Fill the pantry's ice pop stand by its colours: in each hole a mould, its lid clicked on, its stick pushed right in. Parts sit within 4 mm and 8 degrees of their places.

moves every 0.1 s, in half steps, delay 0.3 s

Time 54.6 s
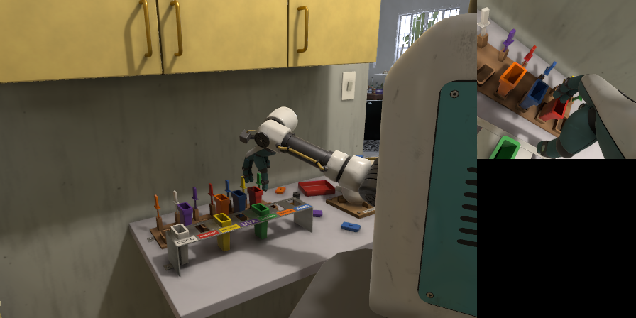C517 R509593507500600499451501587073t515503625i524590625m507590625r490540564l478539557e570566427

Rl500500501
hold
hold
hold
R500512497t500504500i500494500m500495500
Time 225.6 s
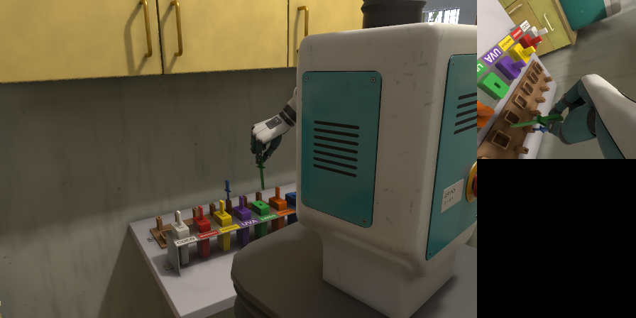C517 R512574495474590534411492454000t514536624i518552626m506545563r490542557l478541551e590574442

hold
hold
R498498499
hold
R498496496500502500500t505515495
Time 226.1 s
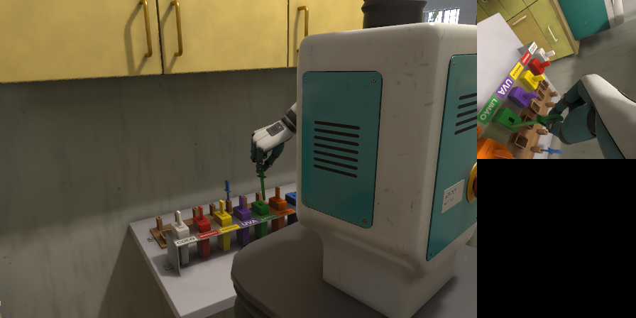C517 R512575481474590534412492454000t515536624i518552626m506545563r490543556l478542551e593578438

R497496497496508505500
R496498499494514510500
R497498500491520514500
R497500500494518513500
R497506497495512509500
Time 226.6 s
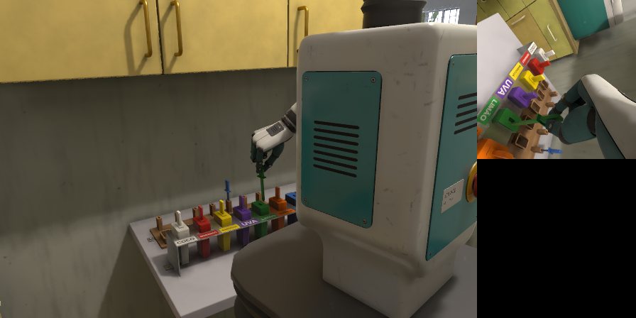C517 R511575481474591533410490457000t516536624i518552626m506545563r490543556l478542551e595577437

R497516497
R497526497
R498530499
R500526500
R502524501500500497500t502514495i502483493
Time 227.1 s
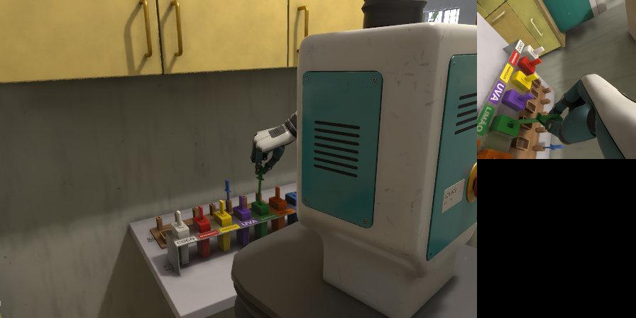C517 R511577482470590532408481467000t515536624i517553626m506545563r490543556l478542551e600578434

hold
hold
R499508502500500497500
R498496496501500498500
R498488496
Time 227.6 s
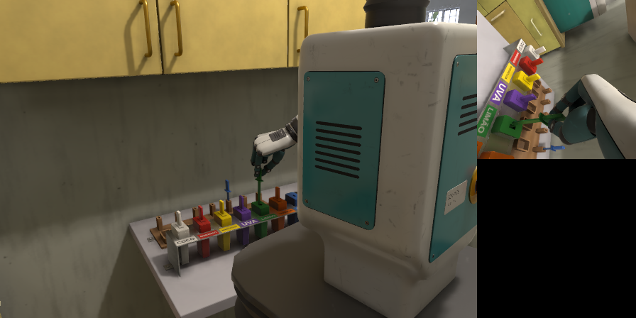C517 R511578481469589534408480466000t512538623i516554626m506545563r490543556l478542551e600578433

R498484499
R498484499
hold
hold
Rt502514496i503484494
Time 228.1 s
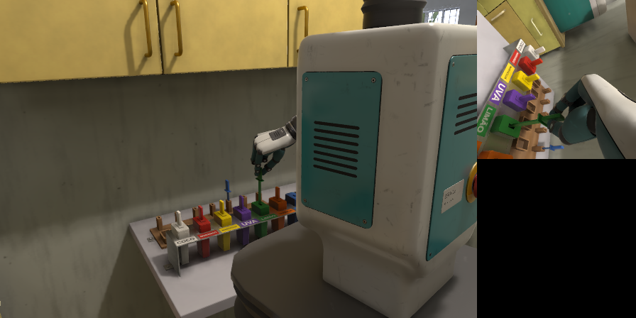C517 R511576481469589534408481466000t513537624i516554626m506545563r490543556l478542551e601577434

hold
R497496500497498500500
R497496503496496499500
R499500504496496499500
R499508502
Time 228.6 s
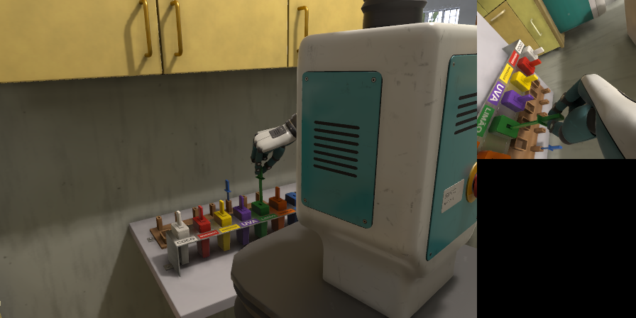C517 R511575481469589534408481466000t513537624i519553626m506545563r490543556l478542551e601577435

R498518499
R500528497t504514495
R500526497
R501524498
Rt507511496i500483493
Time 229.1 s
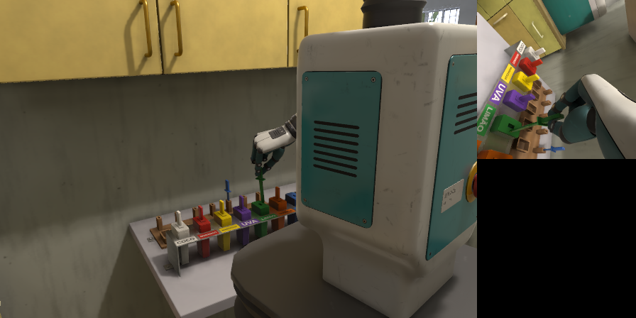C517 R511577482469590531408480465000t512538624i519553626m506545563r490543556l478542551e601577434

Rt506510497
hold
R499516504
R498506499498500499500
R498496496500500500500
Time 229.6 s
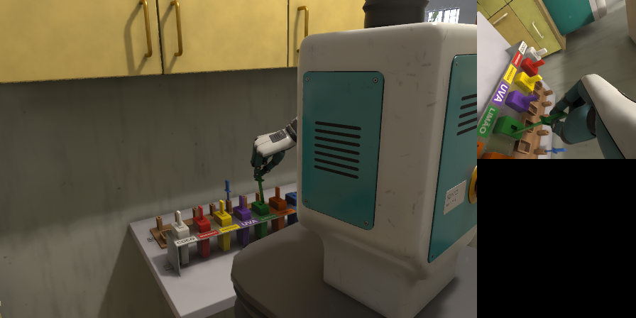C517 R511578481468589532409480464000t509540622i516555626m506545563r490543556l478542551e601577434

R497488497
R496484499
R496484499
hold
hold
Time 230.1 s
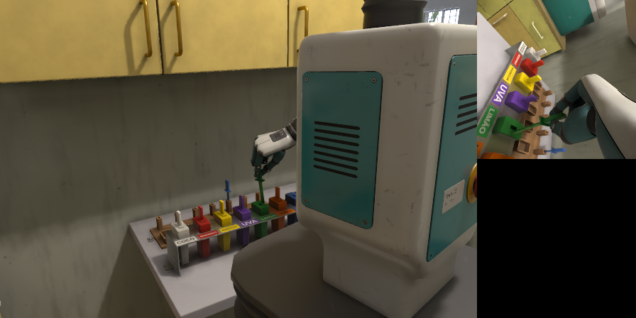C517 R511577481468589532409480465000t510538623i516554626m506545563r490543556l478542551e602577434

hold
hold
R498498499497510503500
R500496500492520506500
R501496498491528508500t504513496i503484494
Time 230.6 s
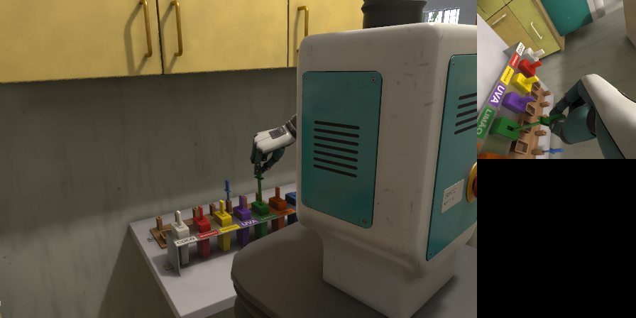C517 R511576481468589532409480465000t510538623i516554626m506545563r490543556l478542551e601577435

R503496500492528506500
R500504500495518503500
R498512499
R497524497500502500500
R497530497
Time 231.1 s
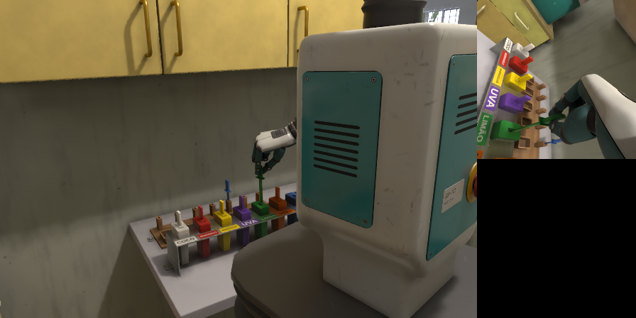C517 R512576481469590532405474483000t510538624i518553626m506545563r490543556l478542551e604578431

R498528499
hold
Rt509509497i502482493
hold
hold
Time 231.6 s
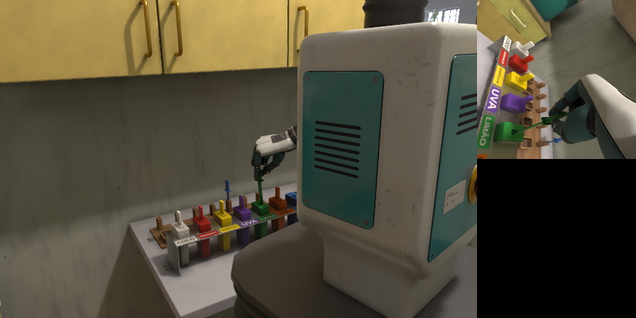C517 R511579480468589533405472483000t507542622i518555627m506545563r490543556l478542551e603580428

R500506500498500499500
R498496496500500500500
R498488496
R497484497
R497484497t506509497i497485494
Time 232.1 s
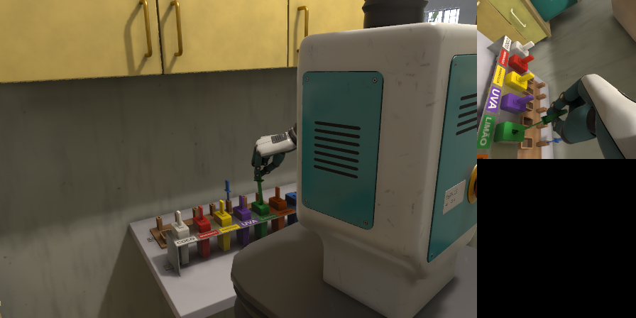C517 R511578480468589533405472483000t509542622i522553626m506545563r490543556l478542551e604580429

R497490497
hold
hold
R498496499498506499500
R500496500494514498500
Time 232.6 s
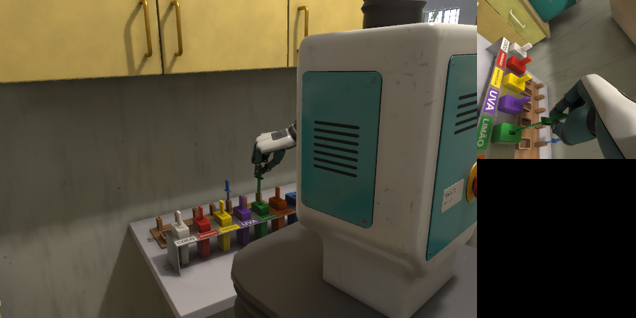C517 R511577480468589533405472483000t508539622i516553626m506545563r490543556l478542551e604579430

R499494502493518496500
R497496500493518496500t506512497
R498504499494512498500
R498514499
R498524499
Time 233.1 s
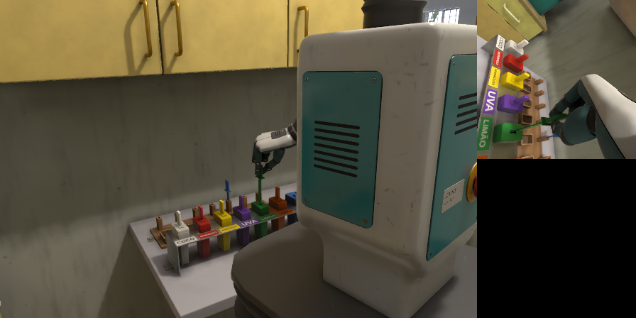C517 R511576481473591532404473494000t508539622i516553626m506545563r490543556l478542551e599582428

R498530499
R500522497t505512496
hold
R498506499
hold
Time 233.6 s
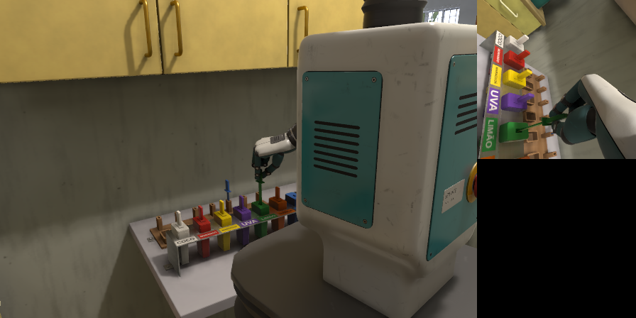C517 R512581481473591532404473497000t506540622i516553626m506545563r490543556l478542551e598584425

hold
R497514500501506498500
R496524499501514498500
R496538499498522499500
R496546499498526499500
R498554499498520499500
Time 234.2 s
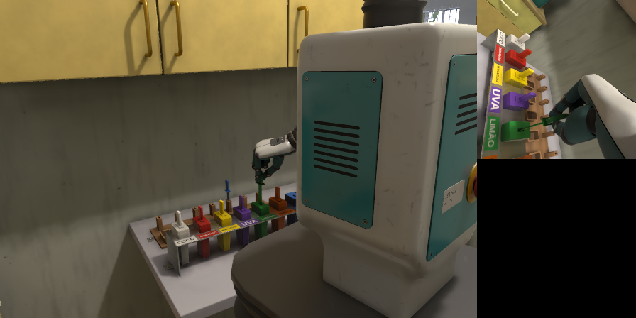C517 R511583481475591533404473500000t506540622i516553626m506545563r490543556l478542551e596587421

R498556499
R500552500
R500548500
R500540500
R498532499
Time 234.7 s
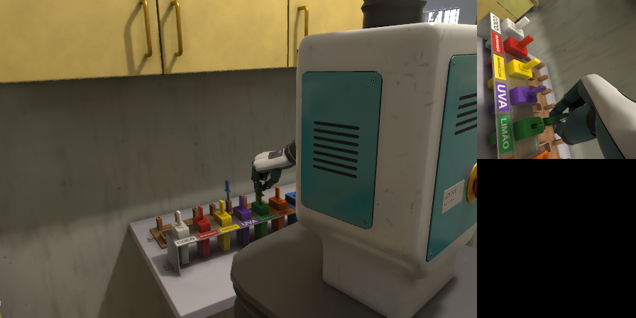C517 R511592481479591536404473512000t505540622i516553626m506545563r490543556l478542551e589593410

R498520499
hold
hold
R498520499t507513496i504481492
R498526499t507516495i504479491
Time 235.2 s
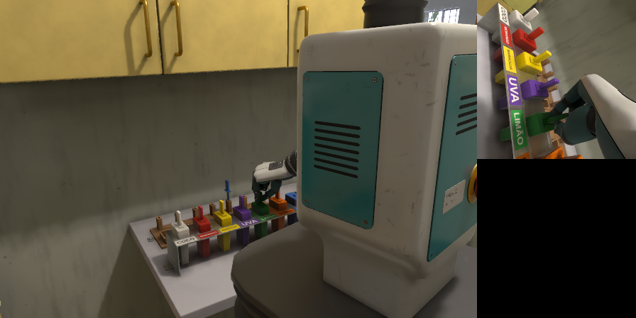C517 R511597481478591536405472512000t505541621i516553626m506545563r490543556l478542551e589594407

R498528499
Rt512514496i504478491
R499524502i504478490
hold
hold
